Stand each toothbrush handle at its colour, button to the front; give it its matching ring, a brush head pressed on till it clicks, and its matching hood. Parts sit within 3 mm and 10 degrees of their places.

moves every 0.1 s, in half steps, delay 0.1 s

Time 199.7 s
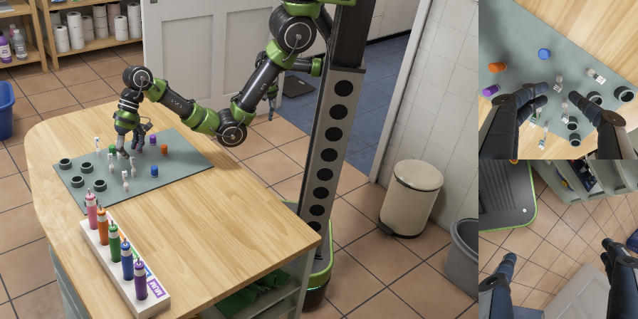C536 R532763697464593504408463511126t500425646i512574647m488574647e621695687 L426719550503600506455507411031t500524646i512477646m488476647e503710576

hold
L502510500
L500526500
L500550500
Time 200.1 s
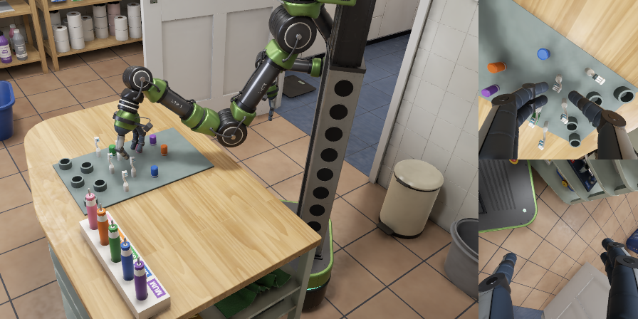C536 R532763697464593504408463511126t500425646i512574647m488574647e621695687 L426722549503600506455507411031t500524646i512477646m488476647e504710576

L500568500t500495500i500504500m500505500
L502580500t500497499i500502500m500502499
L502576500t500493498i500504499m500505499
L502564500t500499500i500501500m500501500
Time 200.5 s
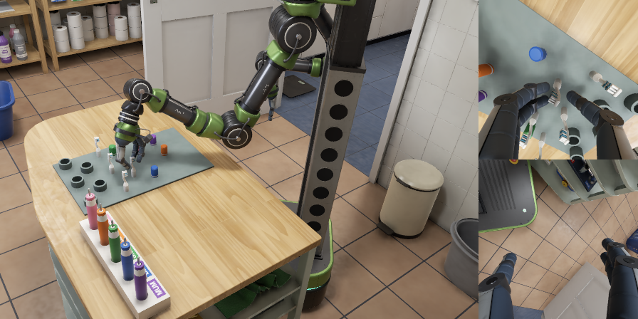C536 R532763697464593504408463511126t500425646i512574647m488574647e621695687 L426735549503600506455507411022t500519645i512480646m488480646e509713577

L502546500t500497500i500502500m500503500
L502528500t500501501m500501501
L502514500t500498500m500502500
Lt500501500m500500501
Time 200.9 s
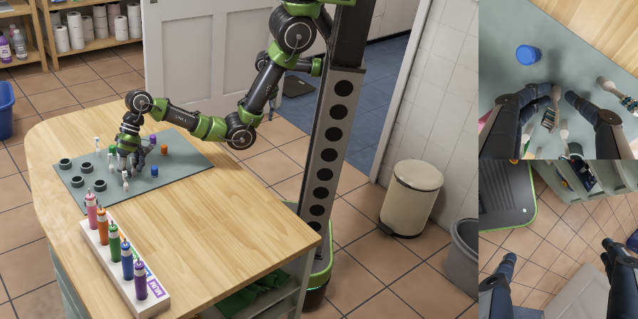C536 R532763697464593504408463511126t500425646i512574647m488574647e621695687 L426740549503600506455507411020t500518645i512481646m488482647e511714578

Lt500501500m500499500
Lm500499500
Lt500496500i500504500m500506499
Lm500506499
Lt500496500i500504500m500505500
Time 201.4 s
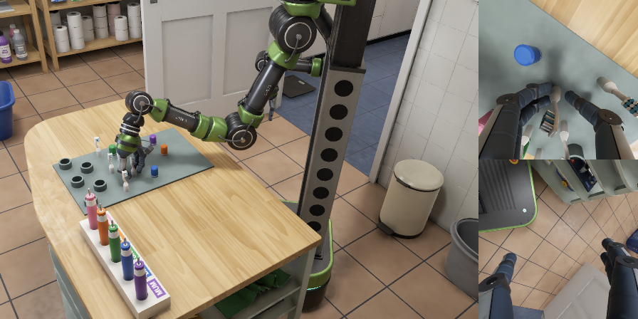C536 R532763697464593504408463511126t500425646i512574647m488574647e621695687 L426740549503600506455507411015t500516645i512484646m488485646e511714578

Lt500496500i500504500m500504500
Lt500496500i500504500m500504500
Lt500496500i500504500m500505500
Lt500496500i500504500m500499500
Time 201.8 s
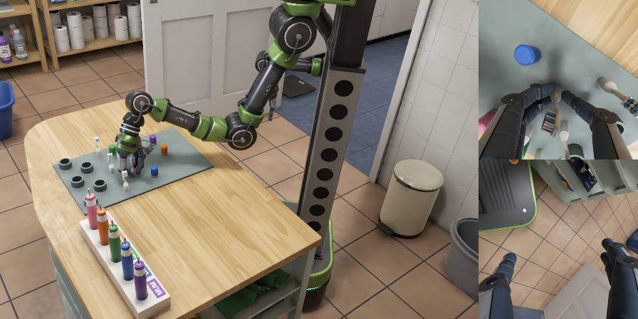C536 R532763697464593504408463511126t500425646i512574647m488574647e621695687 L426740549503600506455507411007t500512645i512488646m488489647e511714578

Lt500499500i500501500m500501500
Lt500497498i500502498m500504498
L500500500t500495497i500504498m500506497
Lm500506498
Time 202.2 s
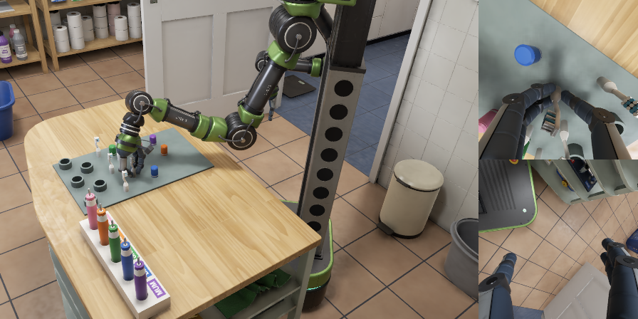C536 R532763697464593504408463511126t500425646i512574647m488574647e621695687 L426740549503600506455507411005t500511645i512488646m488489646e511714578

hold
Lt500496499
hold
hold
L502486500
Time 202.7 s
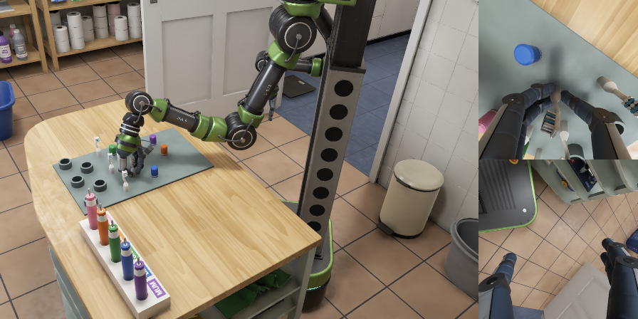C536 R532763697464593504408463511126t500425646i512574647m488574647e621695687 L426740549503600506455507411005t500511645i512488646m488489646e511714578

L502470498
L499440492
L497414479500502500500
L494398457
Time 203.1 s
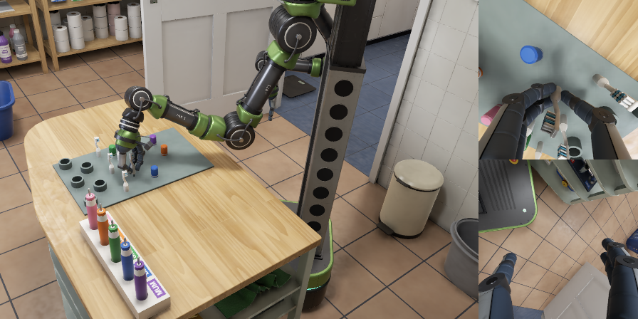C536 R532763697464593504408463511126t500425646i512574647m488574647e621695687 L425730547503600506454507411005t500511645i512488646m488490646e508712577

L488396436500504500500
L485402415500504500500
L482410405500506500500
L481418397
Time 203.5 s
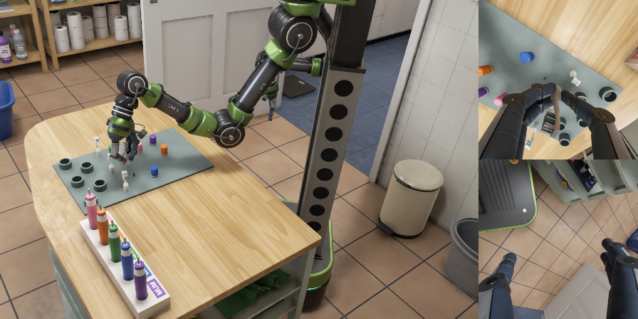C536 R532763697464593504408463511126t500425646i512574647m488574647e621695687 L422714534503600506452507413005t500511645i512488646m488490646e498706570

L480422394500506500500
L478428390500506500500
L478430388498506500500
L479436384498506500500
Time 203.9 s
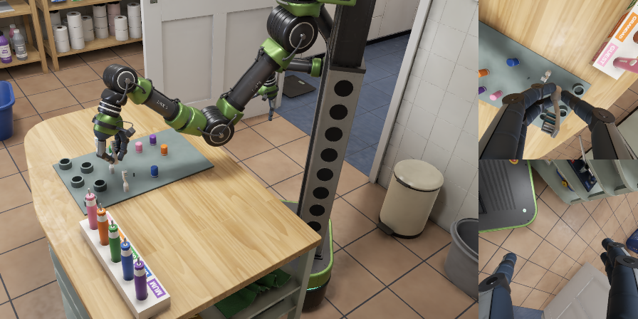C536 R532763697464593504408463511126t500425646i512574647m488574647e621695687 L418702515504600506449507414005t500511645i512488646m488490646e489697559

L477440384498506502500
L477446382500506502500
L477454382500506502500
L480466388498506502500t500494498i500505499m500506498
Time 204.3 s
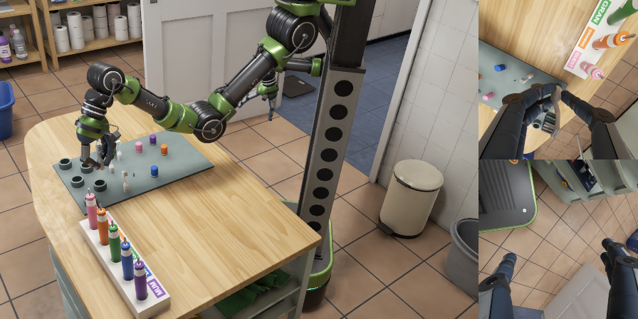C536 R532763697464593504408463511126t500425646i512574647m488574647e621695687 L414694495504600506446507416005t500511645i512488646m488490646e483686546

L483482403498506502500t500493497i500506498
L487502432
L493516459
L496518481m500507497
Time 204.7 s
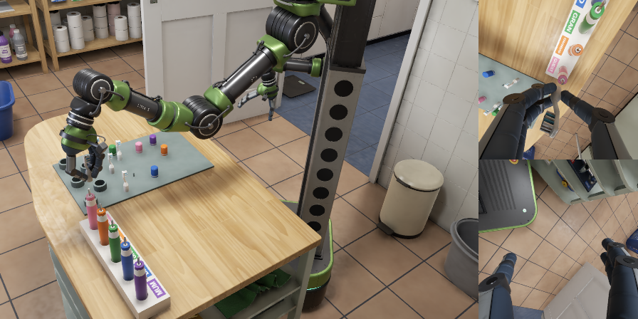C536 R532763697464593504408463511126t500425646i512574647m488574647e621695687 L412694483504600506444507417004t500511645i512489646m488490647e481678539

L501514494t500496498i500503499m500505498
hold
Lm500504498
hold
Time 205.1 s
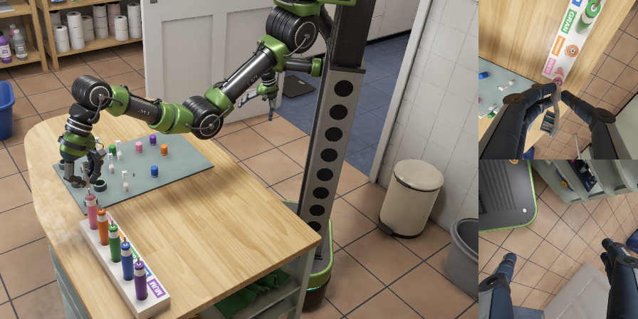C536 R532763697464593504408463511126t500425646i512574647m488574647e621695687 L412696482503600505444506417005t500511645i512489646m488490646e482679539

hold
hold
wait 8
L503498504500500498500t500493498i500505498m500506498
L503498504500498498500t500492497i500506498
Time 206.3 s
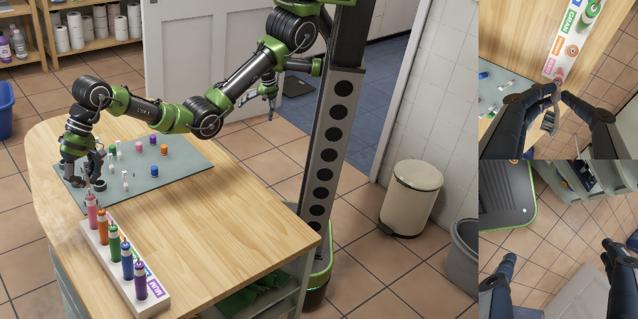C536 R532763697464593504408463511126t500425646i512574647m488574647e621695687 L412696482504600505444506417005t500511645i512489646m488490646e481679539

L501502504501496496500
L501506504t500493497
L501510504
L502512502
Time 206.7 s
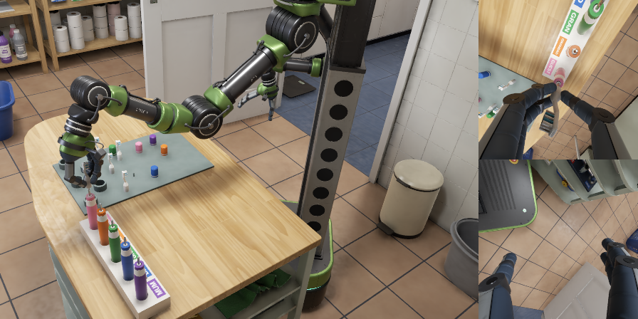C536 R532763697464593504408463511126t500425646i512574647m488574647e621695687 L412697483505600506446508416004t500510645i512489646m488490646e481679539

L502512502
L502510502500500502500
L504510503498500502500
L504510503496500503500
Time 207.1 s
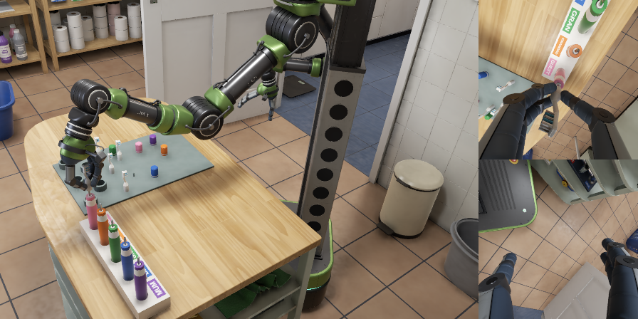C536 R532763697464593504408463511126t500425646i512574647m488574647e621695687 L412699483505600505446507416004t500510645i512489646m488490646e482680540

L504512503496500503500
L503512504496500503500
L503514504496500503500i500507497m500508497
L504516503t500492497i500508497
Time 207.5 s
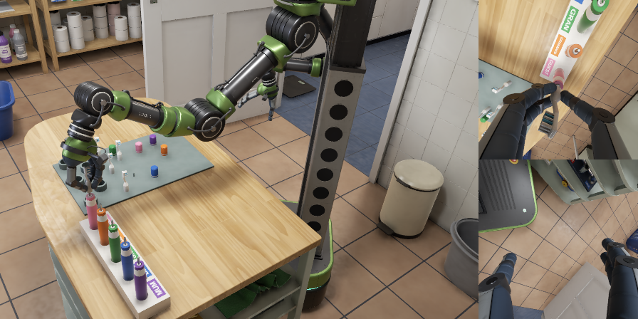C536 R532763697464593504408463511126t500425646i512574647m488574647e621695687 L412701483503600502446503416004t500510644i512489646m488490646e483682541

L502516502t500491496i500509496m500509496
L502510502t500490496m500510496
hold
Lm500509497
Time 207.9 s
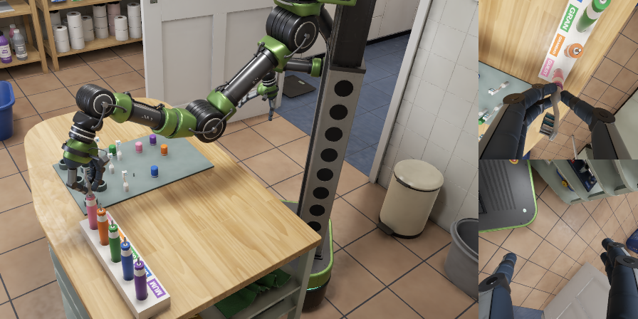C536 R532763697464593504408463511126t500425646i512574647m488574647e621695687 L412702483502600502446503416003t500510644i512490646m488490646e484683542

hold
hold
L502502502t500494498i500505498m500505498
L504498503t500499500i500501500m500501500
L504502503498500500500t500501500i500499500m500499500
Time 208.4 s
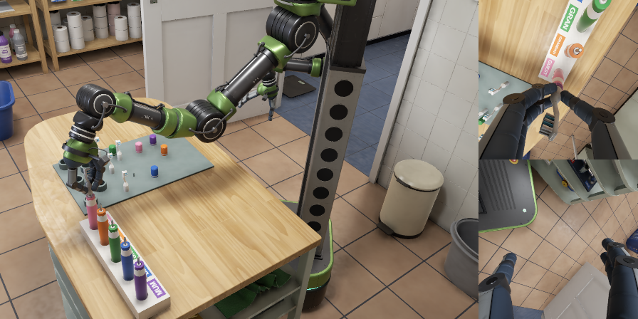C536 R532763697464593504408463511126t500425646i512574647m488574647e621695687 L412702483502600502446503416004t500510645i512489646m488490646e484683542

L504508503498500502500t500502500i500498500m500497500
L502516502t500503500i500497500m500496500
L502524502499500504500t500507500i500493500m500493500
L502528502t500516500i500485500m500485500
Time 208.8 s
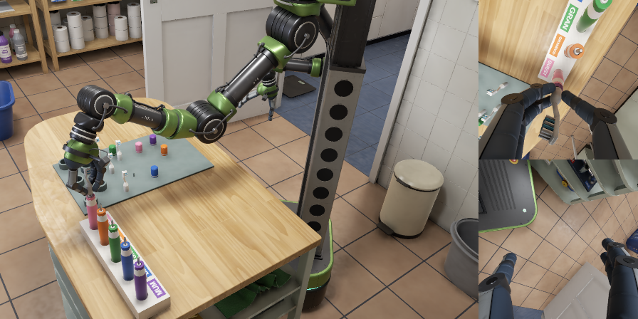C536 R532763697464593504408463511126t500425646i512574647m488574647e621696687 L412705483501600501446502416013t500515645i512485646m488485646e485685542

L504530503497502504500t500513500i500487500m500487500
L504528503
L504524503
L502520502
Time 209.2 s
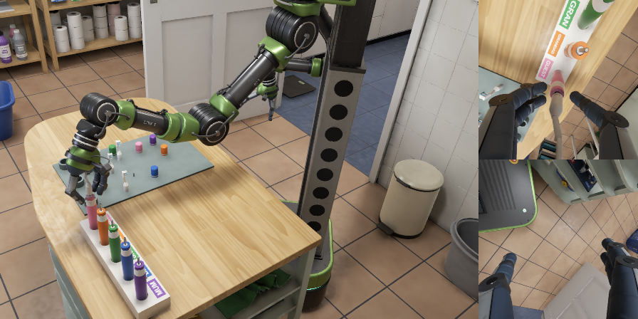C536 R532763697464593504408463511126t500425646i512574647m488574647e621695687 L412709483500600500445500416037t500527645i512473646m488473646e487688544

L502518502
L502518502
L502524502
L502528502
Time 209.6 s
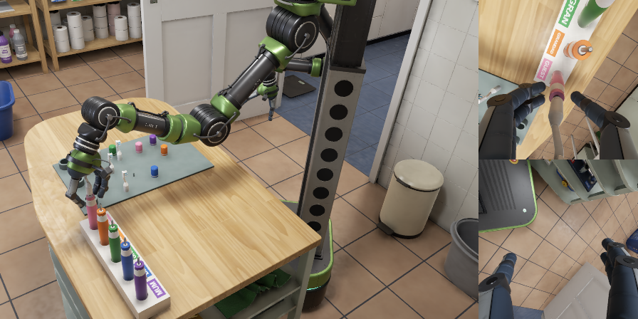C536 R532763697464593504408463511126t500425646i512574647m488574647e621695687 L412711483499600500445499417038t500528645i512473646m488473646e487688544

L502532500
L502528500
hold
L504524503
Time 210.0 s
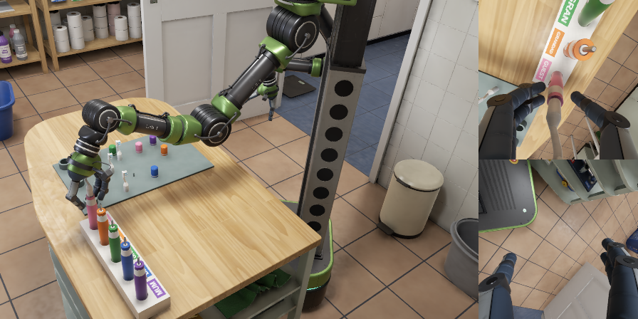C536 R532763697464593504408463511126t500425646i512574647m488574647e621695687 L412713483499600499445499417038t500528645i512473646m488473646e487689544

hold
hold
L502498502
L501472504t500496499i500502500m500503499
L499450504t500498500m500503500
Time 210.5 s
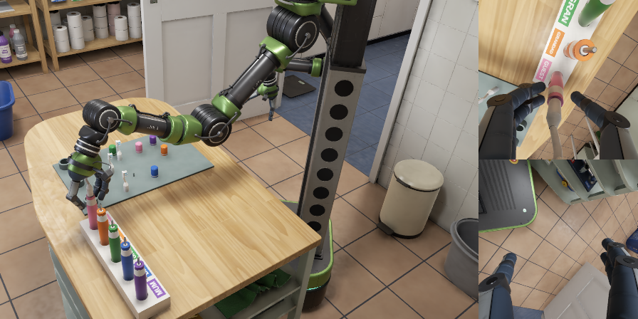C536 R532763697464593504408463511126t500425646i512574647m488574647e621696687 L412712483500600500445500417038t500528645i512473646m488473646e487689544

L495432509500498500500i500501500m500502500
L479436534t500494499i500505499m500505499
L462448561500496500500t500500501i500500501m500500501
L444466589502496498500t500496500i500503500m500504500
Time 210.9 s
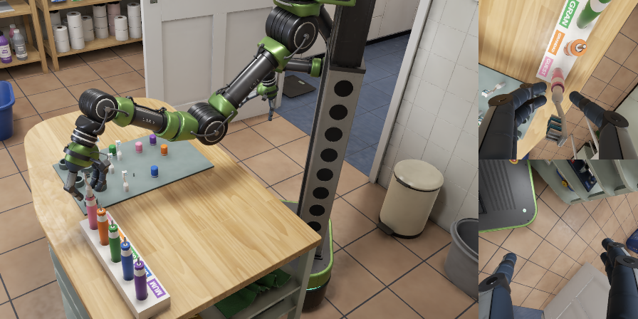C536 R532763697464593504408463511126t500425646i512574647m488574647e621695687 L410703486500600500446500416030t500523644i512476646m488477646e483685545

L436482604502494498500t500502501i500500501m500500501
L438492617502494498500
L445500624502494498500
L459504628502494498500
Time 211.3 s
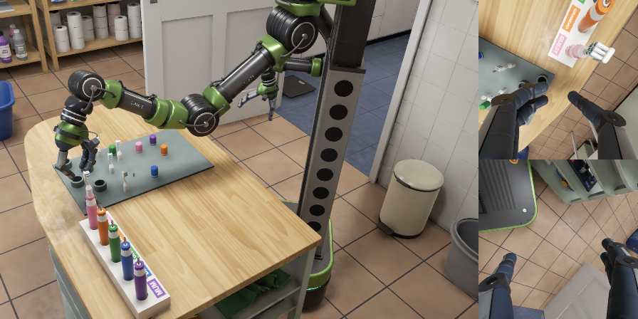C536 R532763697464593504408464511126t500425646i512574647m488574647e621695687 L398701506501600501449502414031t500524645i512476647m488477647e477683553

L469508631502494498500
L482514633502494498500
L492516634504492499500
L507520632
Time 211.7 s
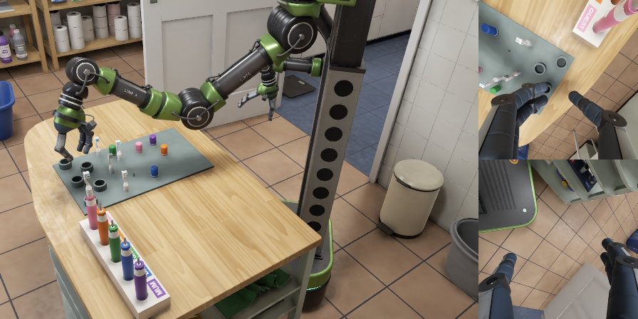C536 R532763697464593504408463511126t500425646i512574647m488574647e621695687 L394702525502600502452503413031t500525645i512476647m488477647e475686564

L519522630504492499500
L532526627
L542530625502494498500
L553534620502494498500
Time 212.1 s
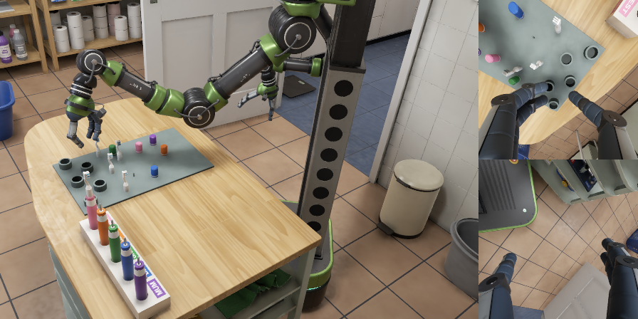C536 R532763697464593504408463511126t500425646i512574647m488574647e621695687 L397706547502600504455505411031t500525645i512476647m488477647e479693575

L558538613502494498500
L558540598504494499500
L552540581
L539538556
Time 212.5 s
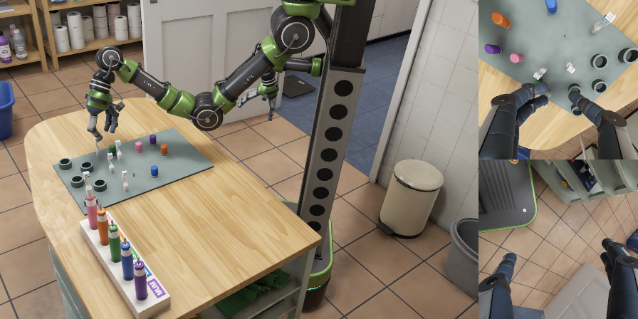C536 R532763697464593504408463511126t500425646i512574647m488574647e621695687 L407714567502600506458506409031t500525645i512476647m488477647e487701583

L526534534
L514526516
L505516507
hold
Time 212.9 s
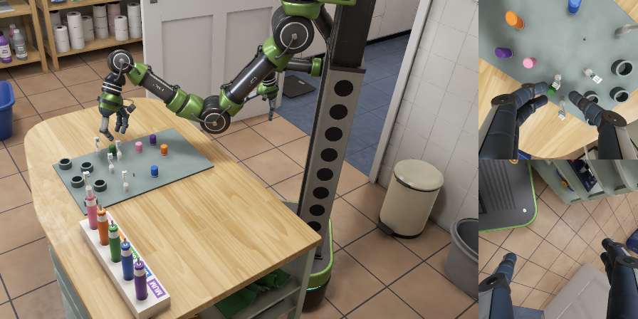C536 R532763697464593504408463511126t500425646i512574647m488574647e621695687 L410719571503600506459507409031t500525645i512476647m488477647e491704584

L502502500
hold
hold
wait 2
L502500498
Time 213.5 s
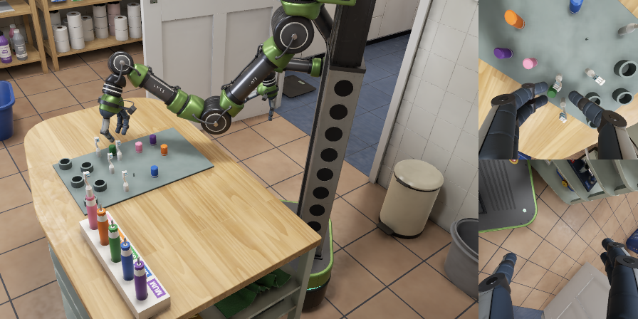C536 R532763697464593504408463511126t500425646i512574647m488574647e621695687 L410719571503600506459507409031t500525645i512476647m488477647e491704584

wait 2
L502510498
L502524498
L502550498
L500568500t500496500i500504500m500504500
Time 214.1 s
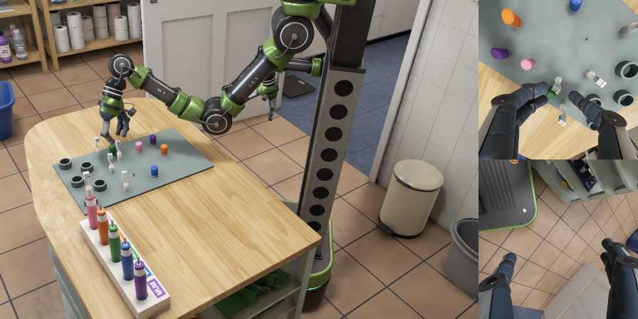C536 R532763697464593504408463511126t500425646i512574647m488574647e621695687 L410723571503600507459507409031t500525645i512476647m488477647e493705584

L502580500500498500500t500495500i500505500
L502578500t500499500i500501500m500501500
L502562500t500496499i500503499m500504499
L502546500t500498500i500502500m500502500
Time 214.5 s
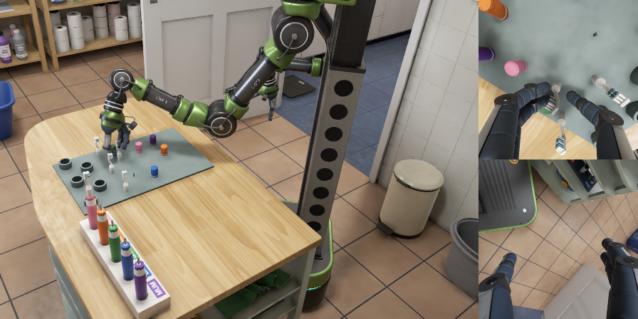C536 R532763697464593504408463511126t500425646i512574647m488574647e621695687 L410736571503600507459507409024t500521645i512479646m488480647e497707584

L502528500t500497499i500503499m500503499
L502514500t500495499i500505499m500504499
L502506500t500501500i500501500m500499500
Lt500502501i500499501
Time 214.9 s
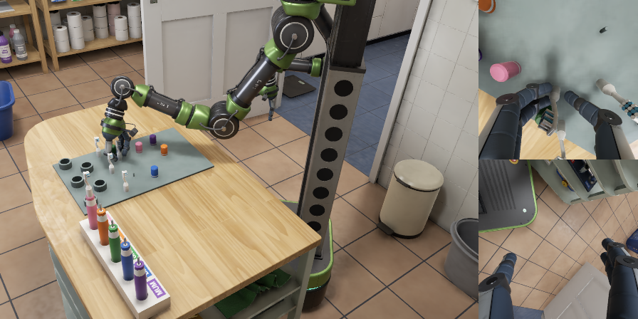C536 R532763697464593504408463511126t500425646i512574647m488574647e621695687 L410740571503600507459507409017t500517644i512483646m488484646e498708584

Lm500498501
Lt500497501i500503501m500503501
Lt500496500i500505500m500504500
Lt500495500i500506500m500506500
Lt500495500i500506500m500506500
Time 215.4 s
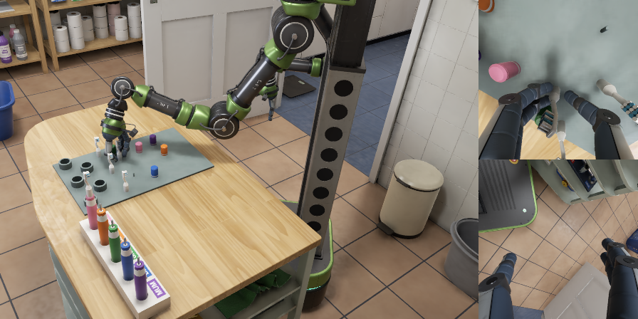C536 R532763697464593504408463511126t500425646i512574647m488574647e621695687 L410740571503600507459507409014t500516646i512485647m488485647e498708584

Lt500495500i500506500m500505500
Lt500495500i500501500m500500499
Lt500495500i500500499
Lt500498499i500504498m500504499
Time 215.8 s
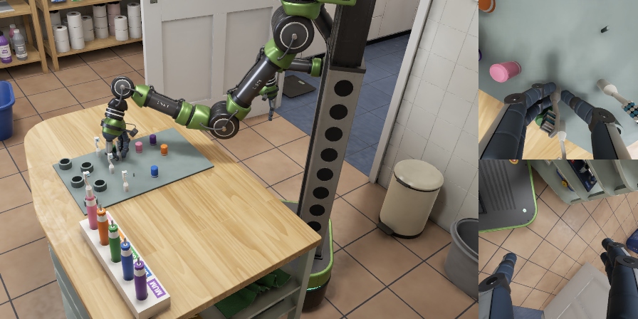C536 R532763697464593504408463511126t500425646i512574647m488574647e621695687 L410740571503600507459507409007t500511646i512488648m488487647e498708584

Lt500496497i500508497m500508498
Lt500493496i500511497m500510497
hold
Li500508497
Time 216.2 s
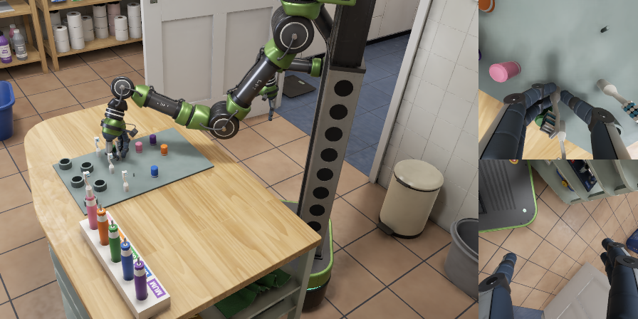C536 R532763697464593504408463511126t500425646i512574647m488574647e621695687 L410740571503600507459507409004t500510645i512490647m488489647e498708584

hold
hold
L502484498
L503466496
L506436485
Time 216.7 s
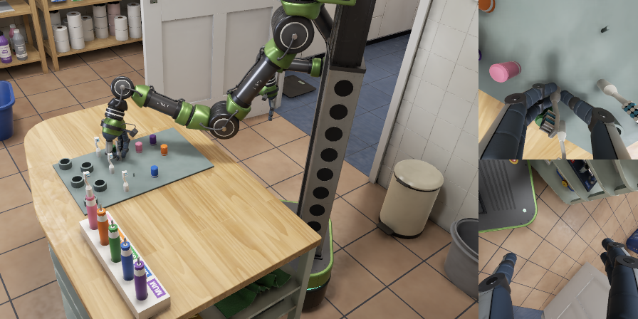C536 R532763697464593504408463511126t500425646i512574647m488574647e621695687 L410739571503600507459507409004t500510645i512490647m488489647e498708584

L514412468
L524402441
L535406416
L540416396
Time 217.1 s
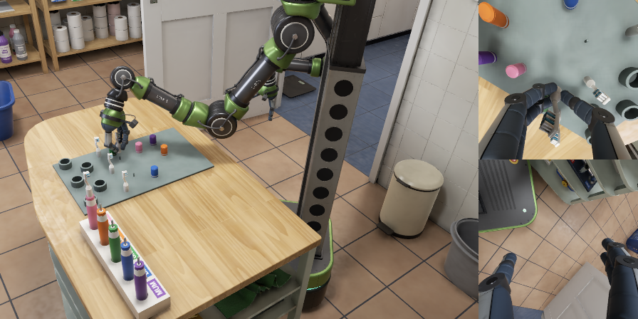C536 R532763697464593504408463511126t500425646i512574647m488574647e621695687 L413724563502600507459507409004t500510645i512490647m488489647e495706581

L541424386
L538430380
L535436375
L533440373498500500500
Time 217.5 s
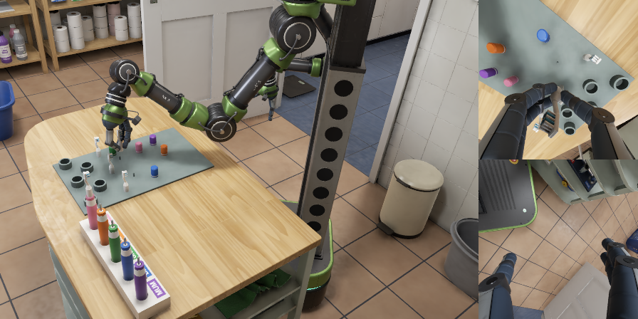C536 R532763697464593504408463511126t500425646i512574647m488574647e621695687 L419713546503600507459507409004t500510645i512490647m488489647e494704572

L529442373
L525446370
L522450368
L518452367
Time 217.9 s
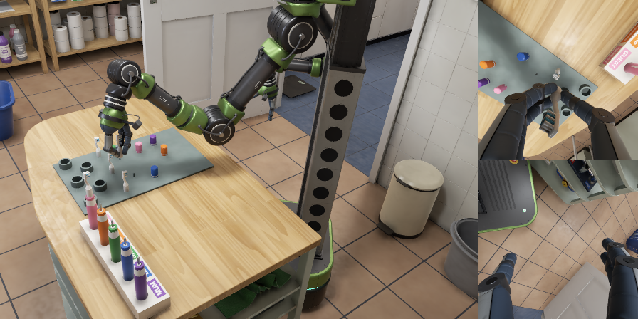C536 R532763697464593504408463511126t500425646i512574647m488574647e621695687 L423703521503600506459507409004t500510645i512490647m488489647e491699561

L514456365
L508458364498500502500
L504460363
L500464363
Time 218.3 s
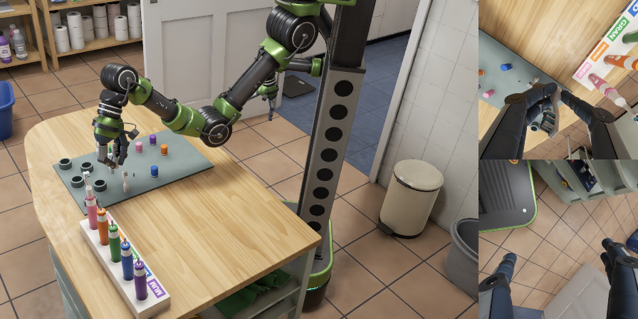C536 R532763697464593504408463511126t500425646i512574647m488574647e621695687 L425697501503600506459507409004t500510645i512490647m488489647e488691548

L498470365
L493480372
L491490386
L491506416
